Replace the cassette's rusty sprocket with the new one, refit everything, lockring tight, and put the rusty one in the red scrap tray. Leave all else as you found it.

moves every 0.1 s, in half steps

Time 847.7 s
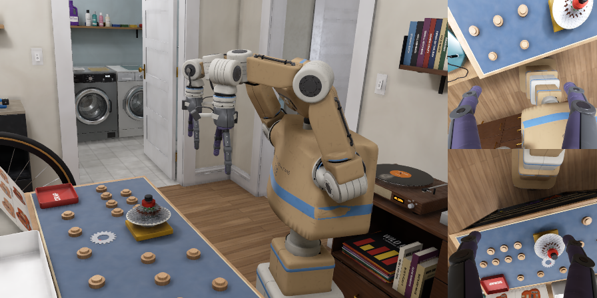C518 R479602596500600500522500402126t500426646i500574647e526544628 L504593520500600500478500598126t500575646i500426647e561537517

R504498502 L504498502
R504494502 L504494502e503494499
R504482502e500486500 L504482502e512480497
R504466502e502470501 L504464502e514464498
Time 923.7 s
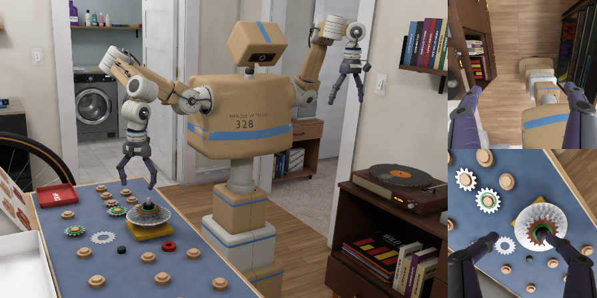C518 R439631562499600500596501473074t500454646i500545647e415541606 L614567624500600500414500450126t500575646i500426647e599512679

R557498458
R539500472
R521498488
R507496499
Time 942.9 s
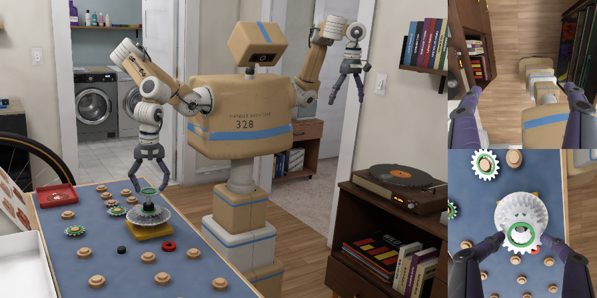C518 R449631555500600500597500525056t500464647i500536647e425535599 L614567624500600500414500450126t500575646i500426647e598512679

hold
R498496504
R498506504t500510498i500486497
R498520504t500509498i500488498
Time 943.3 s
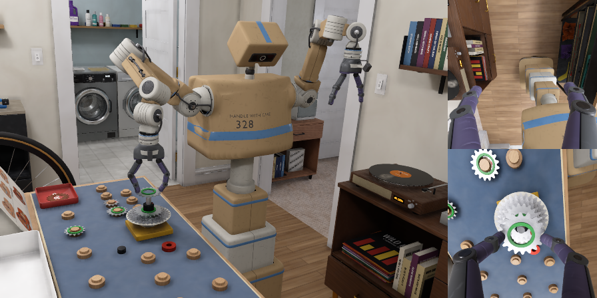C518 R448632555500600500597500525056t500464647i500536647e425535599 L614567624500600500414500450126t500575646i500426647e599512679

R500534504500502500500t500508498i500489498
R500540504i500490498
R501534503t500507498
R501522503t500507499i500490498
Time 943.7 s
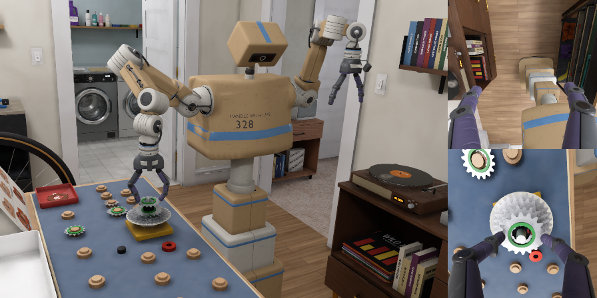C518 R448640555500600500597500524056t500465646i500537647e424540596 L614567624500600500414500450126t500575646i500426647e599512679

R501514503t500506499i500491498
R500512504
R500512504i500491499
R501512503
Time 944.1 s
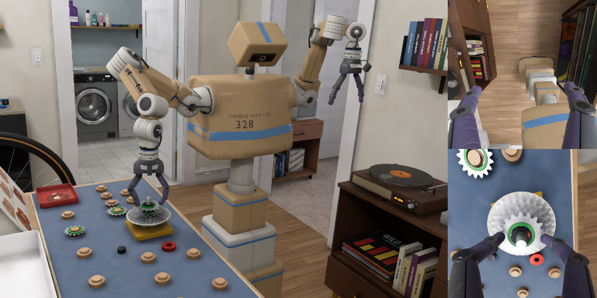C518 R448643555500600500597500524056t500464646i500537647e423542594 L614567624500600500414500450126t500575646i500426647e599512679

R501512503
R501510503
R501508503t500506499
hold
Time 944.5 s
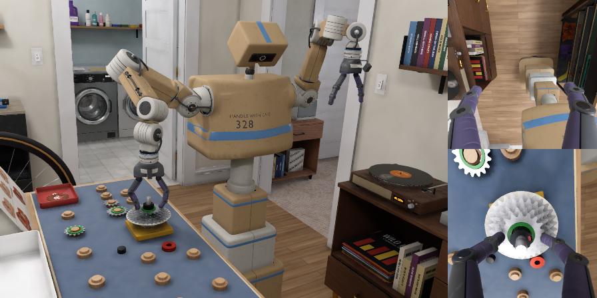C518 R448646555500600500597500524056t500464646i500537647e423543593 L614567624500600500414500450126t500575646i500426647e599512679

hold
Ri500492499
R501496503t500503499i500495499
R501494503t500498500i500501500
R501492503t500494500i500504500
R500480504t500494500i500506500
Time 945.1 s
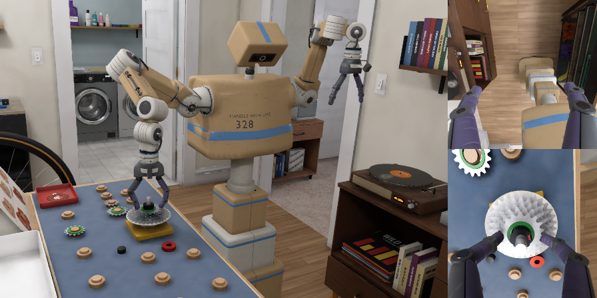C518 R448645555500600500597500524061t500461646i500538647e423543593 L614567624500600500414500450126t500575646i500426647e599512679

R500464504i500505500
R500442504
R496430509500504500500i500501500
R466448531500514500500
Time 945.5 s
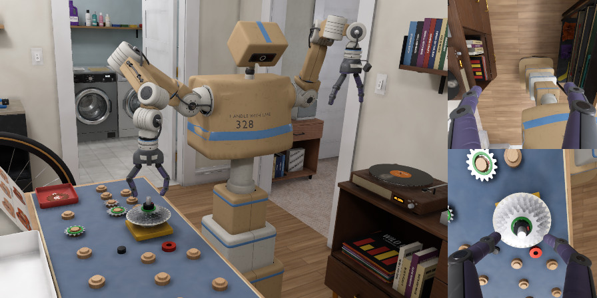C518 R447634556500600500598500522067t500458646i500542647e423538598 L614567624500600500414500450126t500575646i500426647e599512679

R435480554500526500500
R421506565500532500500e453506564
R424522564502532501500e462506558
R429534562502534501500e468510549
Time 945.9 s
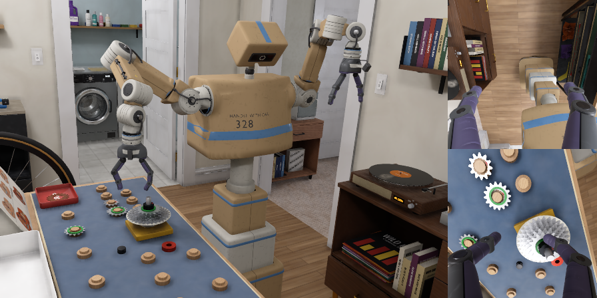C518 R432636568501600500600499500067t500458646i500542647e414538612 L614567625500600500414500450126t500575646i500426647e599512679

R436544556501534503500e473514538
R438552553501532503500
R445550547499528502500
R456540537500522500500
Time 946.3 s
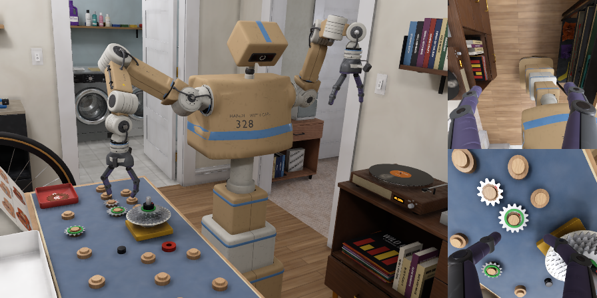C518 R420647578500600500598500478067t500458646i500542647e409541619 L614567624500600500414500450126t500575646i500426647e599512679

R471526529500516500500
R486512516
R497502507499502502500
hold
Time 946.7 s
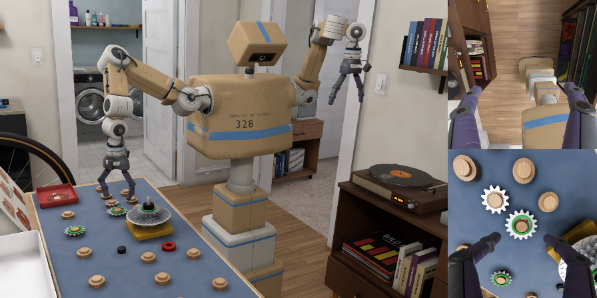C518 R417650581500600500596500473067t500458646i500542647e408542621 L614567624500600500414500450126t500575646i500426647e599512679

hold
R499514502
R499534502
R501544503
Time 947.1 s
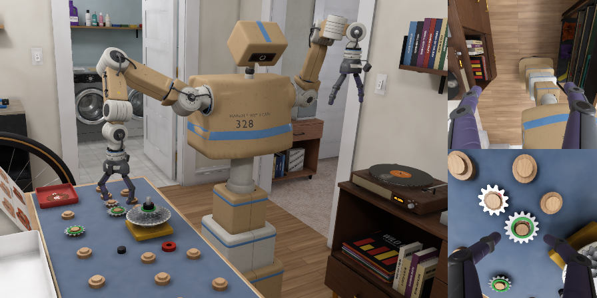C518 R417655581500600500596500473067t500458646i500542647e407545619 L614567624500600500414500450126t500575646i500426647e599512679

R500542504
R500534504
R501522503
R501508503
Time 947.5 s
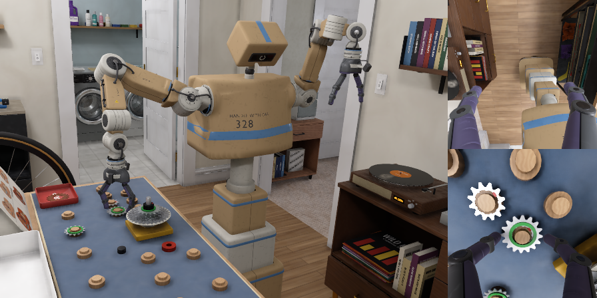C518 R417662581500600500596500473067t500458646i500542647e406549616 L614567624500600500414500450126t500575646i500426647e599512679

hold
hold
Rt500506500i500494500
R501498503t500512500i500488500
Rt500512500i500488500
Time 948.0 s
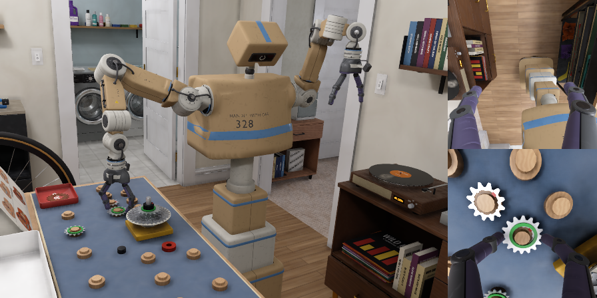C518 R417662581500600500596500473056t500464646i500537647e406550616 L614567624500600500414500450126t500575646i500426647e599512679

Rt500511500i500501500
Rt500503500i500493499
Rt500506498i500487497
R501498503t500508497i500481496
R501488503t500509498
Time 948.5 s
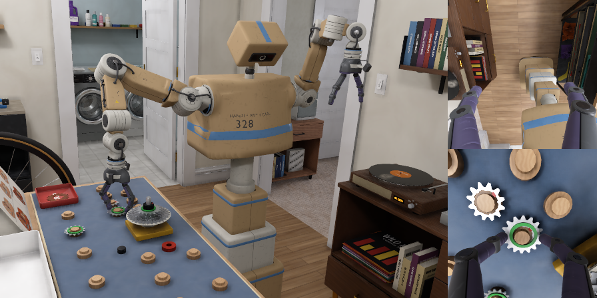C518 R417662581500600500596500473049t500468646i500534646e406550616 L614567624500600500414500450126t500575646i500426647e599512679

R501474503
R504452502
R508432497
R522418486
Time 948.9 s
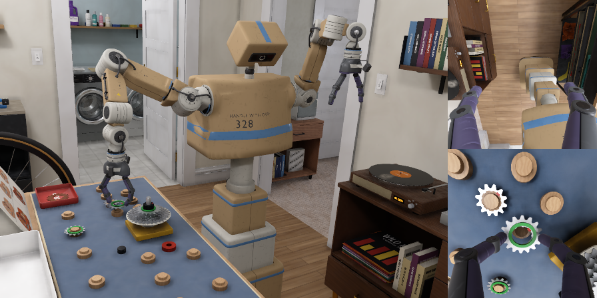C518 R417653580500600500596500473049t500467646i500533646e407545619 L614567624500600500414500450126t500575646i500426647e599512679

R537414473
R552420460
R564428452
R572440445
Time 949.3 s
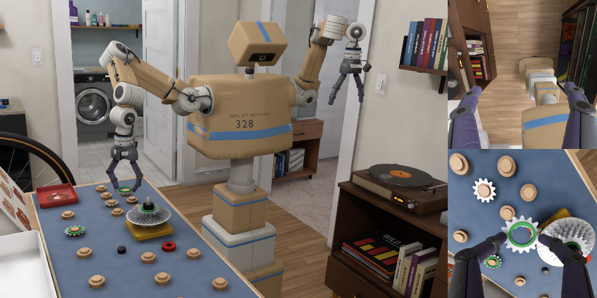C518 R427637572500600500596500473049t500467646i500533646e411539617 L614567624500600500414500450126t500575646i500426647e599512679

R575454442
R578470441e539496430
R575482442
R563492454
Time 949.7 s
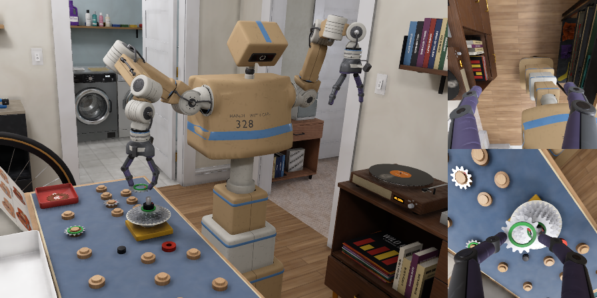C518 R442631560499600500596501473049t500467646i500533646e419537604 L614567624500600500414500450126t500575646i500426647e599512679

R546496468
R523496484
hold
hold
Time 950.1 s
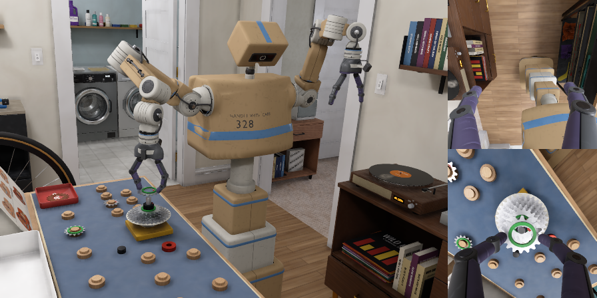C518 R448631555500600500596500473049t500467646i500533646e423537599 L614567624500600500414500450126t500575646i500426647e599512679

R501498503
hold
R501500503t500510498i500485497
R501512503t500508498i500487497
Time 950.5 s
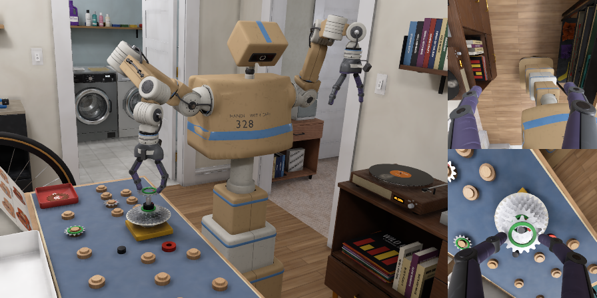C518 R448631555500600500596500473049t500467646i500533646e423537599 L614567624500600500414500450126t500575646i500426647e599512679

R500528504i500489498
R500540504t500507499
R498540504t500506499i500490498
R499530502i500491498
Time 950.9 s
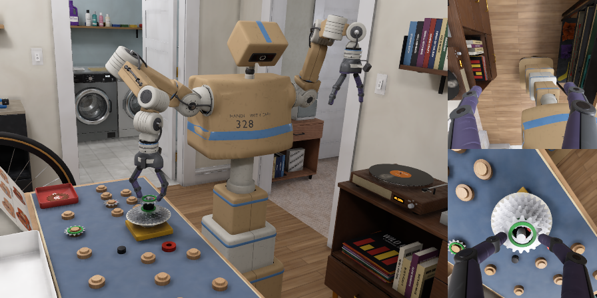C518 R448639555500600500596500473049t500467646i500533646e422542596 L614567624500600500414500450126t500575646i500426647e599512679

R501518503
R501512503
R500512504t500505499
R501512503i500492499
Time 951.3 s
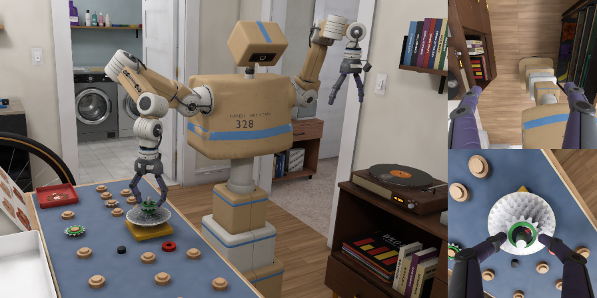C518 R448642555500600500596500473049t500467646i500533646e422544594 L614567624500600500414500450126t500575646i500426647e599512679

R501512503
R501506503
hold
hold
hold
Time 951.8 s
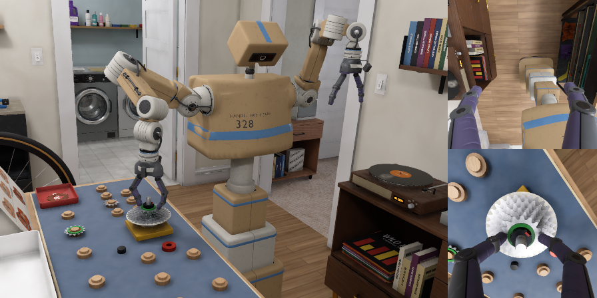C518 R448645555500600500596500473049t500467646i500533647e421545594 L614567624500600500414500450126t500575646i500426647e599512679

R501496503t500502499i500495499
R501494503t500498500i500501500
R501492503t500495500i500505500
R500478504t500494500i500506500
R498464504
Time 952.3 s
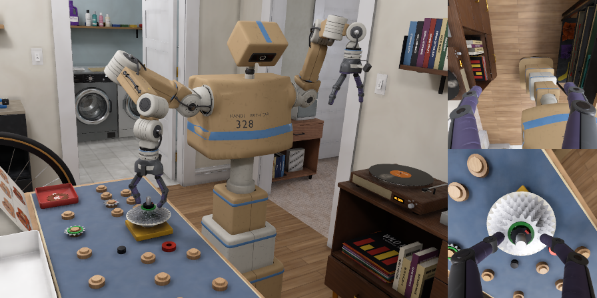C518 R448643555500600500596500473056t500463646i500536647e421544594 L614567624500600500414500450126t500575646i500426647e599512679

R488446501t500498500
R472436498i500501500
R442454491
R414484486
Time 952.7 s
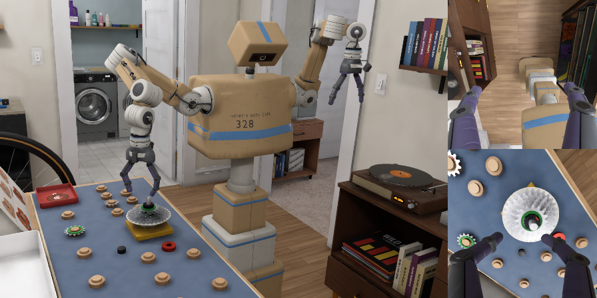C518 R440633553500600500596499473060t500461646i500538646e420540600 L614567625500600500414500450126t500575646i500426647e599512679

R402508483
R400518482e493514497
R406526485
R409532487
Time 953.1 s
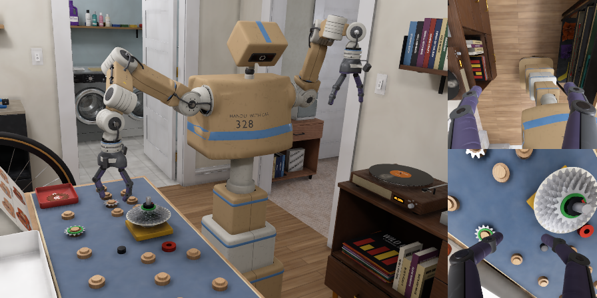C518 R419638549501600500596499473060t500461646i500538646e417543601 L614567624500600500414500450126t500575646i500426647e599512679

R408538484
R410540485
R412538486
R420534487
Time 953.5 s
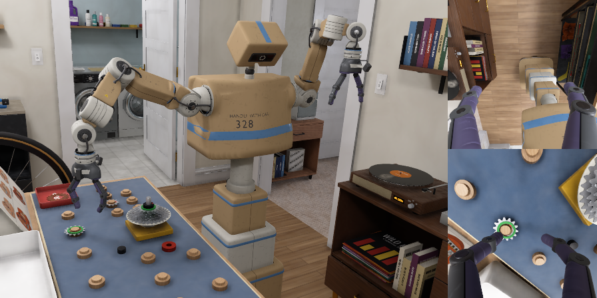C518 R403645546501600500596499473060t500461646i500538646e416550596 L614567624500600500414500450126t500575646i500426647e599512679

R434528489
R456520495
R477508498
hold
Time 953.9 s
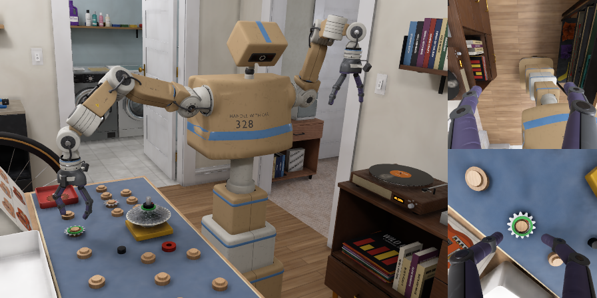C518 R392650544500600500596500473060t500461646i500538646e417557592 L614567624500600500414500450126t500575646i500426647e599512679

hold
hold
hold
R500516504
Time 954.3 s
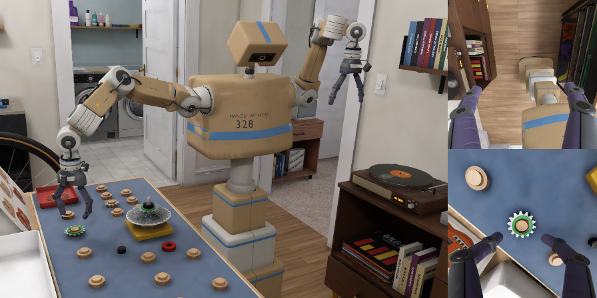C518 R393650543500600500596500473060t500461646i500538646e417557592 L614567624500600500414500450126t500575646i500426647e599512679

R500534504
R500544504
R501542503
R503534503
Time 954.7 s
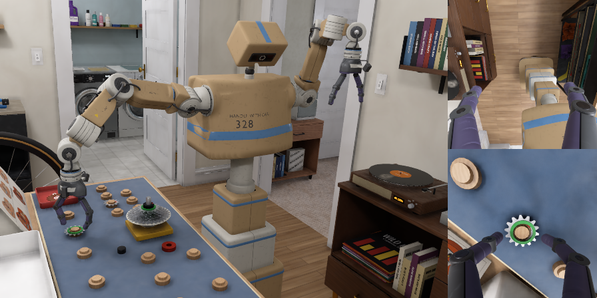C518 R392660543500600500596500473060t500461646i500538646e416562590 L614567624500600500414500450126t500575646i500426647e599512679

R503522503
R502508505
hold
hold
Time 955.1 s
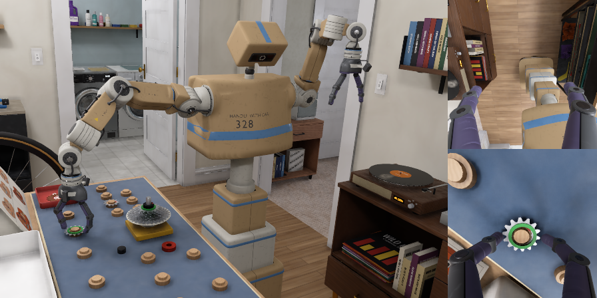C518 R393662543500600500596500473060t500461646i500538646e416564590 L614567624500600500414500450126t500575646i500426647e599512679

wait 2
Rt500512500i500488500
hold
Rt500512500i500488500
Rt500503499i500495499
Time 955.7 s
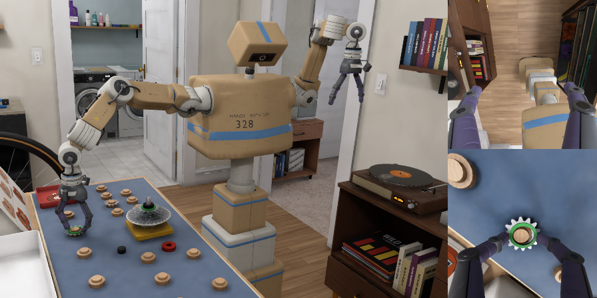C518 R393662543500600500596500473042t500471646i500530647e416564590 L614567624500600500414500450126t500575646i500426647e599512679

Rt500506498i500489497
R500500504t500507498i500487497
R500492504t500508498i500486497
R500482504t500509498i500485496
R505462504t500511498i500484496
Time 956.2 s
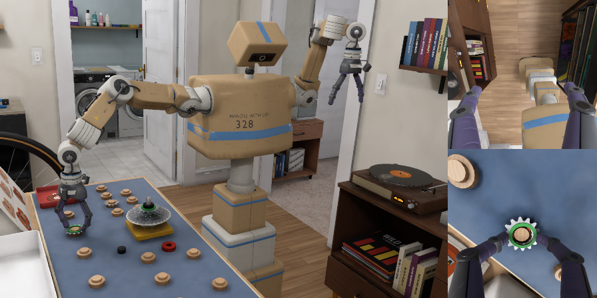C518 R393660543500600500596500473042t500471646i500529647e416563590 L614567624500600500414500450126t500575646i500426647e599512679

R514442509t500511497i500483495
R534430511
R560428517
R578432521
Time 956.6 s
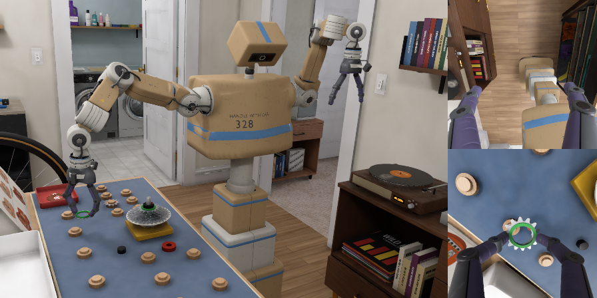C518 R401647545500600499596500473042t500471646i500529647e416554595 L614567624500600500414500450126t500575646i500426647e599512679

R588438523e511444523
R593444523e514452517
R596446522
R597452523
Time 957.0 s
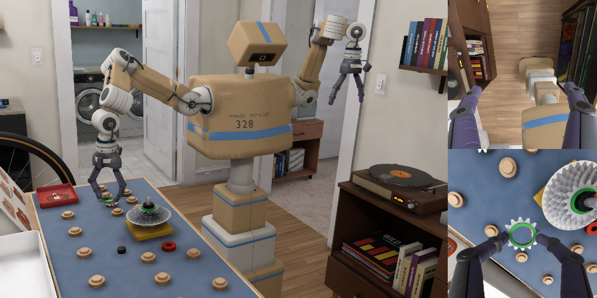C518 R420636549499600499596501473042t500471646i500529647e417543601 L614567624500600500414500450126t500575646i500426647e599512679

R601460525
R602470523
R602482523
R590492520
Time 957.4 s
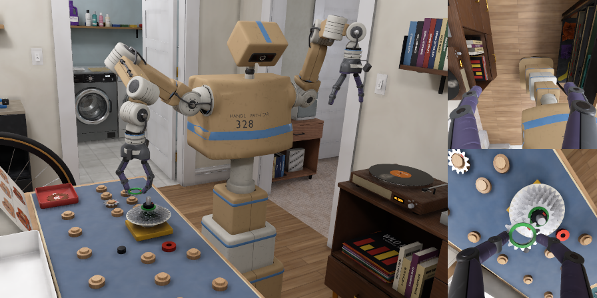C518 R441631553499600499596501473042t500471646i500529647e420539601 L614567624500600500414500450126t500575646i500426647e599512679

R569496517
R545498512
hold
R507498503501500498500
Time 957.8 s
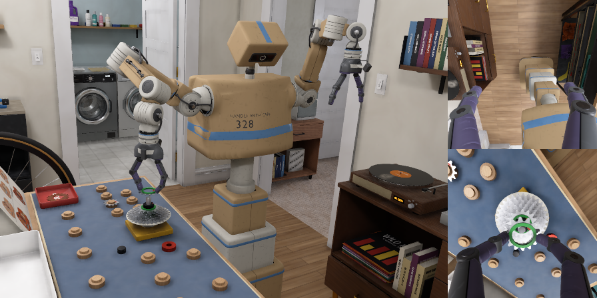C518 R448631555500600500596500473042t500471646i500529647e422538599 L614567624500600500414500450126t500575646i500426647e599512679

R501498503
hold
hold
R501510503t500510498i500484496
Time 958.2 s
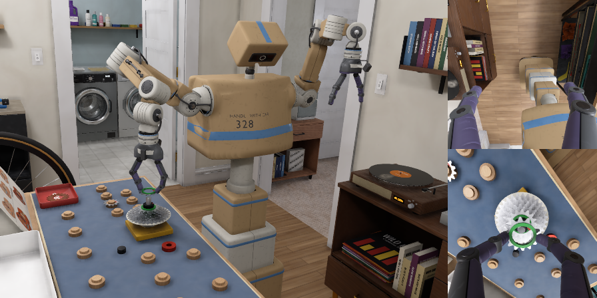C518 R448631555500600500596500473042t500471646i500529647e422538599 L614567624500600500414500450126t500575646i500426647e599512679

R501524503t500509498i500487497
R500536504t500507498i500488497
R498538504i500489497
R498530504t500506499i500490498
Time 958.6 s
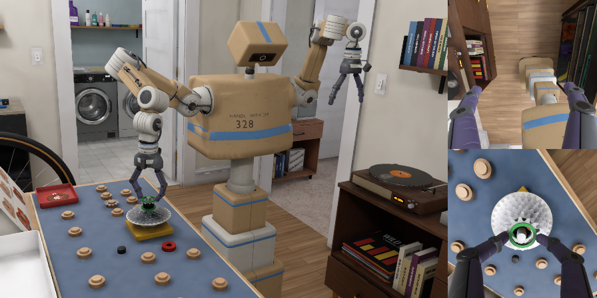C518 R448639555500600500596500473042t500471646i500529647e421542596 L614567624500600500414500450126t500575646i500426647e599512679

R500518504i500491498
R500512504
R500510504t500505499i500492498
R501510503
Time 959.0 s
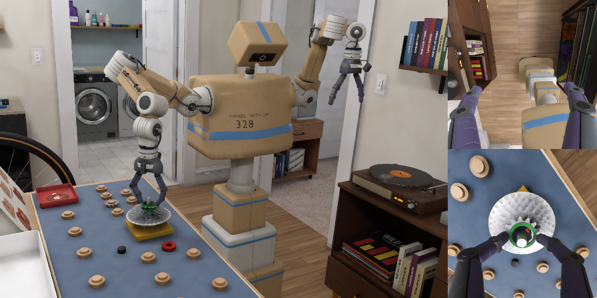C518 R448642555500600500596500473042t500471646i500529647e421544595 L614567624500600500414500450126t500575646i500426647e599512679

R501510503
hold
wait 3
Rt500502499i500496499
R501494503t500498500i500501500
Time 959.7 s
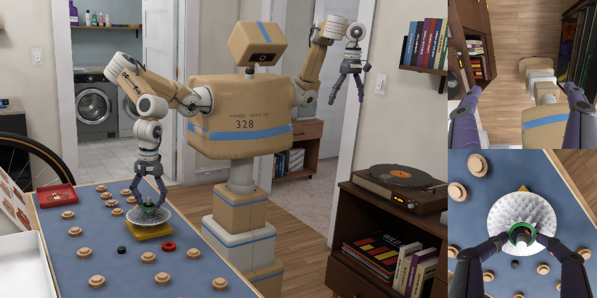C518 R448644555500600500596500473042t500471646i500529646e421545594 L614567624500600500414500450126t500575646i500426647e599512679

R501492503t500495500i500505500
R500478504t500494500i500506500
R497464505
R488450516t500498500e498472528
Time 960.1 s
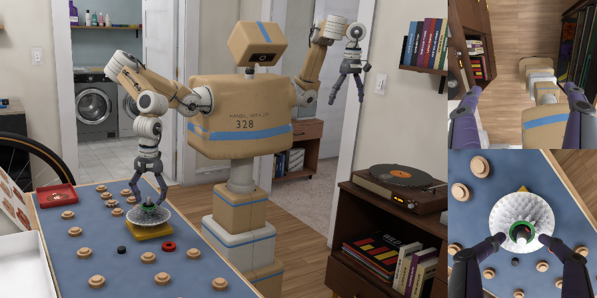C518 R448640555500600500596500473052t500465646i500534646e421543596 L614567624500600500414500450126t500575646i500426647e599512679

R474444532i500501500
R454464551
R436488567
R430510575
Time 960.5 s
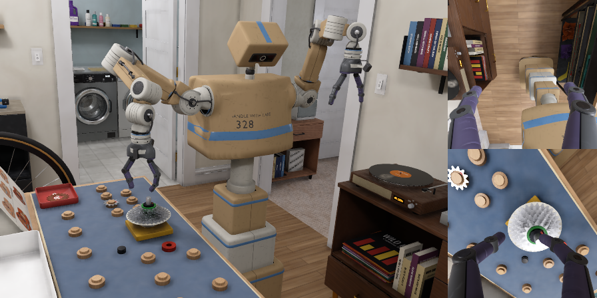C518 R439633564500600499596499473053t500465646i500534646e415540608 L614567624500600500414500450126t500575646i500426647e598512679

R430520575e473494569
R436526572
R436532572
R436538572
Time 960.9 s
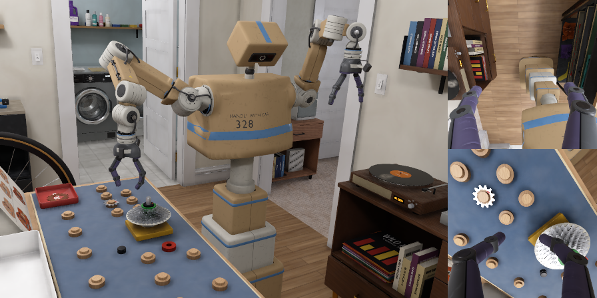C518 R425639578500600499596499473053t500465646i500534646e409539623 L614567624500600500414500450126t500575646i500426647e599512679

R434538571
R437536570
R441532565
R455524550
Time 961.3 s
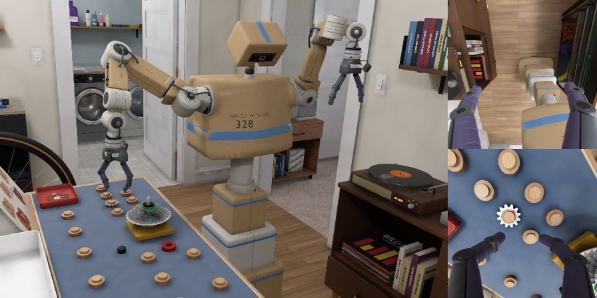C518 R412647592501600500596499473053t500465646i500534646e407540634 L614567624500600500414500450126t500575646i500426647e599512679

R468516536
R484508521
hold
R501498503
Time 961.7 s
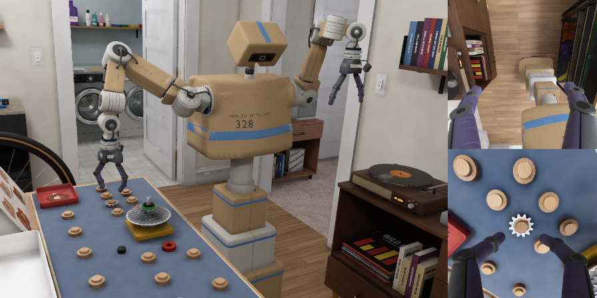C518 R408650597500600500596500473053t500465646i500534646e406541637 L614567624500600500414500450126t500575646i500426647e599512679

hold
R501500503
R501516503
R499532502
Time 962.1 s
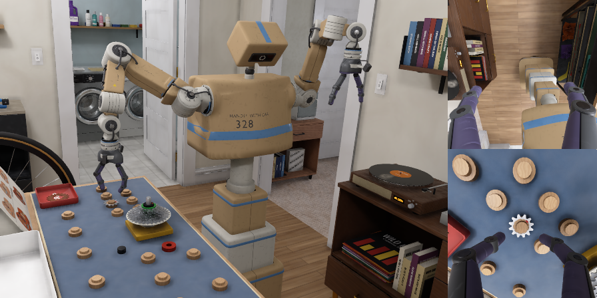C518 R408652597500600500596500473053t500465646i500534646e406542636 L614567624500600500414500450126t500575646i500426647e599512679

R499542502
R499542502
R501532503
R501522503
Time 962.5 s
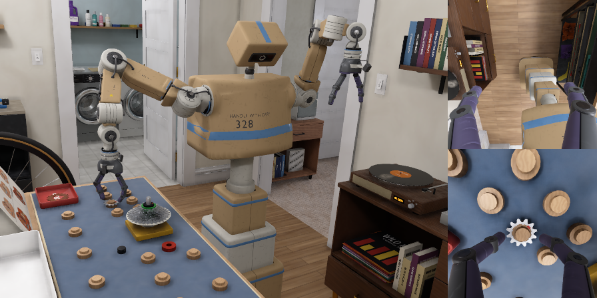C518 R407660597500600500596500473053t500465646i500534646e403547632 L614567624500600500414500450126t500575646i500426647e599512679

R501510503
hold
hold
hold
Rt500512500i500488500
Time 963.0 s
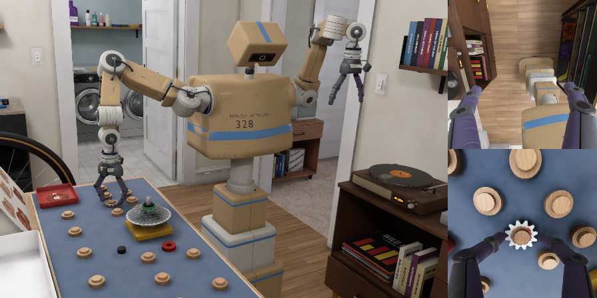C518 R407662597500600500596500473053t500465646i500534646e403548631 L614567624500600500414500450126t500575646i500426647e599512679

hold
Rt500512500i500488500
Rt500503499i500495499
Rt500505498i500491498
hold
